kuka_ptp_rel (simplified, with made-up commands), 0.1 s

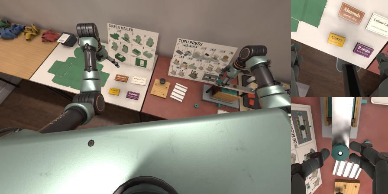R joints 7 52 84 51 -93 -168, 439 -540 212, 0 0 -100, -96 30 0, 34, tips 0 -26 145, 12 25 147, -12 25 147. L joints 37 -6 76 -5 -113 92, 590 192 266, 0 0 -100, 0 -100 0, 126, tips 0 75 145, 12 -74 147, -12 -74 147. Torso joints 945. Base. Camera 113 -8 832, 39 -4 -92, -11 -99 0

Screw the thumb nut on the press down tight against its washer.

R: PTP_REL {A1 -0.06, A2 0.13, A3 0.13, A4 0.17, A5 -0.07, A6 1.09}
R: GRIP(24.6)
R: SET_thumb({thumb_x 0.0, thumb_y 2.6, thumb_z 0.0})
R: SET_index({index_x 0.0, index_y -3.0, index_z 0.0})
R: SET_middle({middle_x 0.0, middle_y -2.6, middle_z 0.0})
